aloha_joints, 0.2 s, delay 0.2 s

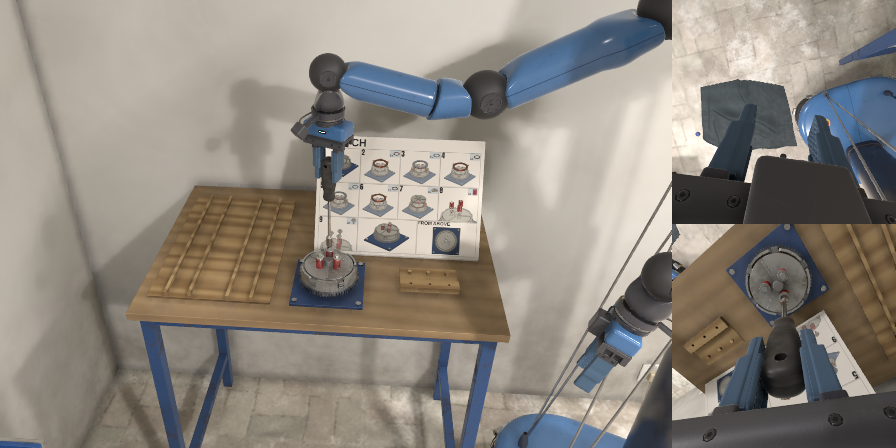R joints 1 56 48 0 -105 120, 718 -223 296, 0 0 -100, 86 -51 0, 31. L joints 0 -37 138 0 -80 -29, 286 215 144, 34 0 -94, -45 -88 -17, 50. Torso joints 830. Base. Camera 748 906 920, -3 -83 -56, -100 4 1
[-0.004, -0.648, 2.401, -0.001, -1.405, -0.501, 0.53, 0.012, 0.985, 0.844, -0.001, -1.833, 2.095, 0.33, 0.830, 0.000, 0.000, 0.000]

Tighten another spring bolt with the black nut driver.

[-0.002, -0.648, 2.401, -0.001, -1.404, -0.503, 0.53, -0.004, 0.996, 0.842, -0.002, -1.839, 1.277, 0.23, 0.830, 0.000, 0.000, 0.000]
